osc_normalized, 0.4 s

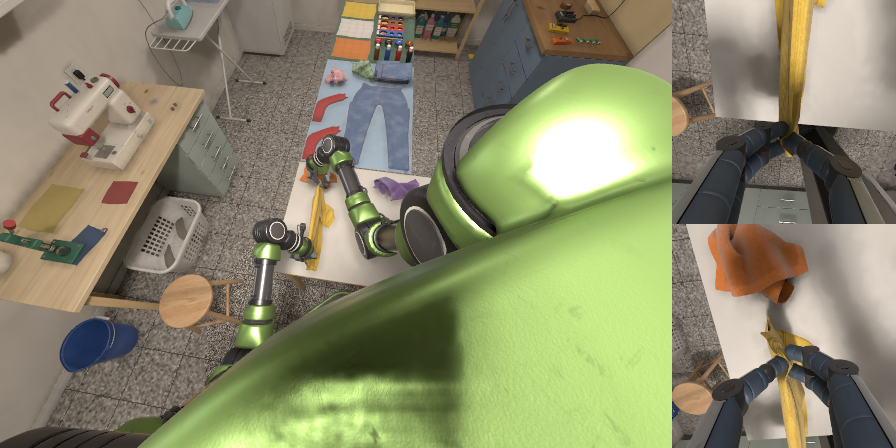R 581 -291 977, 0 0 -100, -69 -73 0, 0, tips 0 -4 145, 12 9 147, -12 10 146. L 335 -66 976, 0 0 -100, -69 -73 0, 0, tips 0 8 145, 12 -4 146, -12 -4 146. Base. Head -34 66. Camera 83 -35 1788, 33 -23 -91, -57 -82 0

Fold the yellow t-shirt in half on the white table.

[-0.051, -0.058, -0.049, 0.033, -0.037, 0.002, 1.00, 0.000, 0.000, 0.000, 0.000, 0.000, 0.000, 0.000, 0.000, 0.000, -0.053, -0.057, -0.054, 0.038, -0.024, 0.000, 1.00, 0.000, 0.000, 0.000, 0.000, 0.000, 0.000, 0.000, 0.000, 0.000, 0.000, 0.000, 0.000, 0.000, 0.000]
